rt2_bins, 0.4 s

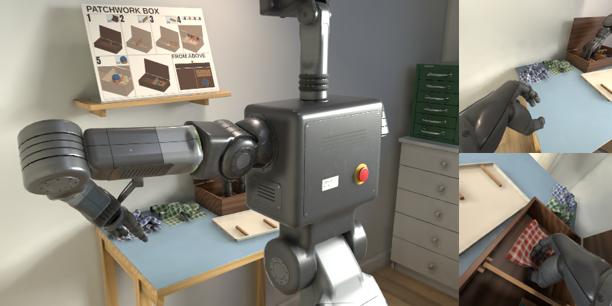R 582 -211 28, 1 -17 -99, -1 99 -17, 26, tips 15 26 125, 24 67 126, 6 67 125, -10 41 65, -21 39 59. L 332 295 112, 0 -58 -82, -100 7 -5, 30, tips 15 -24 124, 24 -70 125, 6 -70 125, -10 -40 66, -21 -39 60. Base. Camera -632 683 604, 79 -56 -26, -58 -81 -2

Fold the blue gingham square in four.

0 129 129 133 128 128 128 185 128 128 128 128 128 128 128 128 128 128 127 129 128 128 128 128 128 128 128 128 128 174 128 128 128 128 128 128 128 128 128 128 128 128 128 128 128 128 128 128
